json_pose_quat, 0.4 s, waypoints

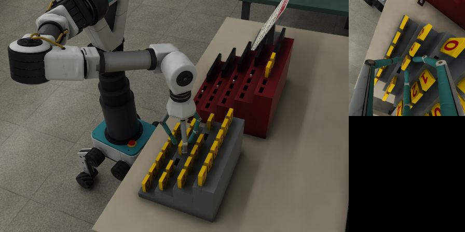R 548 -284 881, 0 0 -100, 99 15 0, 40, tips 0 -27 200, 23 13 200, -23 13 200. Base. Camera 985 -941 1772, -41 59 -70, 85 53 -5
{"arm": {"position": [0.548, -0.284, 0.881], "rotation": [0.001, -0.653, -0.758, 0.001], "gripper": 0.040, "thumb": [0.000, -0.027, 0.200], "index": [0.023, 0.013, 0.200], "middle": [-0.023, 0.013, 0.200]}, "base": [0.000, 0.000, 0.000]}

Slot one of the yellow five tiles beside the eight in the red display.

{"arm": {"position": [0.549, -0.284, 0.878], "rotation": [0.000, -0.653, -0.758, 0.000], "index": [0.024, 0.013, 0.200], "middle": [-0.024, 0.013, 0.200]}}
